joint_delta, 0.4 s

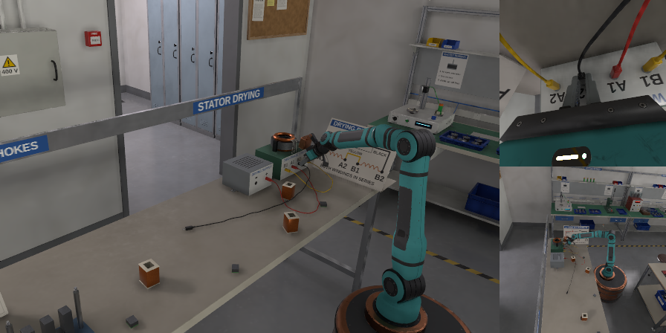R joints 12 5 108 31 32 -45, 815 -98 65, 64 14 -75, -21 98 0, 12. Base. Camera -642 1427 949, 72 -57 -40, -60 -80 6

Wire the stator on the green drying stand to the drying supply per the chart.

R501499502509494492528
